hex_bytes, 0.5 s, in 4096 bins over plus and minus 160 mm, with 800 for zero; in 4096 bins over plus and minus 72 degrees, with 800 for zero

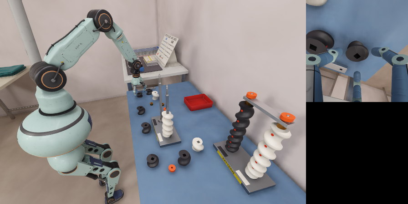R -162 571 1018, -3 99 13, -99 -1 -16, 70, tips 0 -43 147, 37 21 146, -37 22 147. Base. Camera 619, -4 56 83, 100 7 0

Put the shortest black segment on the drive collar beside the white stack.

82B8079178037F67F49E08008768017AA7D27FB8677C27FE800800800
